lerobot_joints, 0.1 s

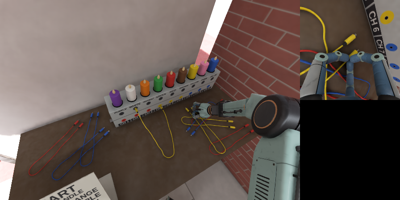R joints -9 51 87 -106 -28 123, 606 224 8, 31 52 -80, 95 -9 31, 5, tips 0 -11 133, 7 4 131, -10 6 133. Torso joints 270. Base. Head 30 51. Camera 38 248 714, 54 32 -78, 51 -86 0
{"j1.pos": -9.3, "j2.pos": 51.1, "j3.pos": 87.2, "j4.pos": -105.9, "j5.pos": -27.7, "j6.pos": 123.0, "grip.pos": 3, "thumb_x.pos": 0.0, "thumb_y.pos": -11.1, "thumb_z.pos": 132.9, "index_x.pos": 7.4, "index_y.pos": 4.2, "index_z.pos": 130.6, "middle_x.pos": -9.8, "middle_y.pos": 5.8, "middle_z.pos": 133.0, "t1.pos": 270.4, "forward.pos": 0.0, "left.pos": 0.0, "turn_left.pos": 0.0, "pan.pos": 30.4, "tilt.pos": 51.0}

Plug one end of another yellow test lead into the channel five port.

{"j1.pos": -9.3, "j2.pos": 50.0, "j3.pos": 87.7, "j4.pos": -107.0, "j5.pos": -27.8, "j6.pos": 124.1, "grip.pos": 0, "thumb_x.pos": 0.0, "thumb_y.pos": -6.4, "thumb_z.pos": 129.8, "index_x.pos": 3.0, "index_y.pos": 1.6, "index_z.pos": 129.1, "middle_x.pos": -2.3, "middle_y.pos": 1.3, "middle_z.pos": 128.4, "t1.pos": 270.3, "forward.pos": 0.0, "left.pos": 0.0, "turn_left.pos": 0.0, "pan.pos": 30.4, "tilt.pos": 51.0}
